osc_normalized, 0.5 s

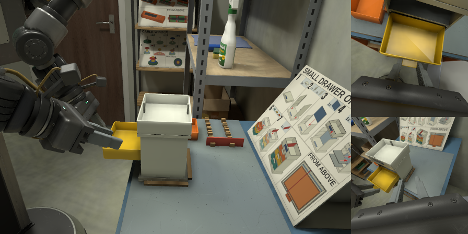R 633 -47 1064, 34 74 -59, 91 -41 0, 29. L 481 91 946, 45 22 -86, 45 -89 0, 39. Base. Camera 925 -363 1332, -39 80 -46, 89 46 4

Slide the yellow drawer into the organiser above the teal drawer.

[0.000, 0.000, 0.000, 0.000, 0.000, 0.000, 0.47, 0.073, 0.034, 0.005, 0.000, 0.000, 0.000, 0.47, 0.000, 0.000, 0.000]
